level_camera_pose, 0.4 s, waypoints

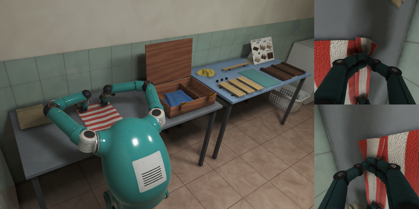R -364 1118 1659, -30 82 49, 44 57 -69, 0, tips 0 -5 144, 12 7 145, -12 8 145. L -504 1120 1563, -31 83 47, -45 -56 69, 0, tips 0 7 143, 12 -7 144, -12 -7 144. Base. Camera 1153, 4 55 83, 100 -8 0
R409779665470582549544557431000t500500500i500500500m500500500 L374780641469583547455444569000t500500500i500500500m500500500 B500500500

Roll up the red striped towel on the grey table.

R411778662461568562537573443000t500522486i500483491m500484492 L376779638460569560462428558000t500480488i500515492m500515492
